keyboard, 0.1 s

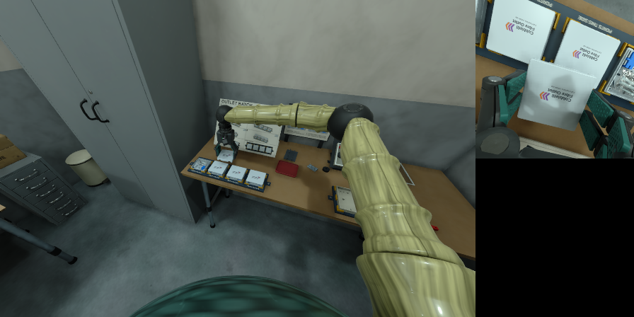R -60 551 690, 0 100 -1, -96 0 27, 85. Base. Camera 1434, 0 65 76, 100 0 0

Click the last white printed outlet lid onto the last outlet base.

> a23 s2 e1 x10
